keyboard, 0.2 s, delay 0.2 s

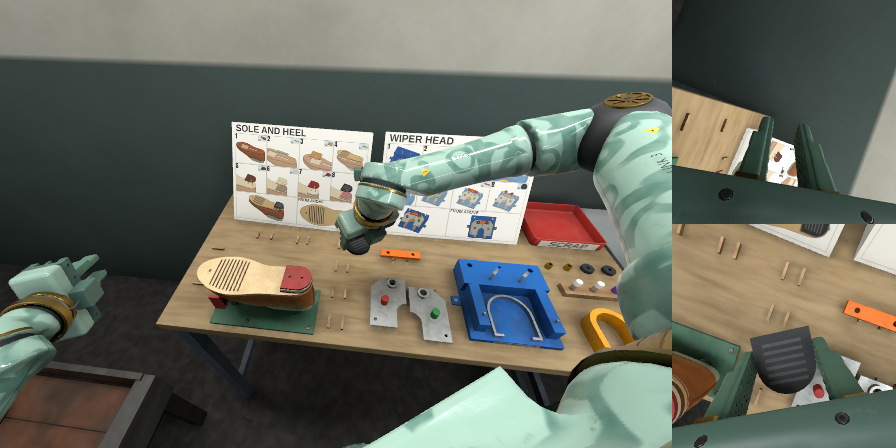R 47 456 395, -13 94 30, 90 -2 44, 54. L -436 401 279, -29 40 87, -12 -91 39, 22. Base. Head -24 46. Camera 1425, 0 72 70, 100 0 0

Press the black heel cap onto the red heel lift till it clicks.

R> a17 r5 s16 q13 x10
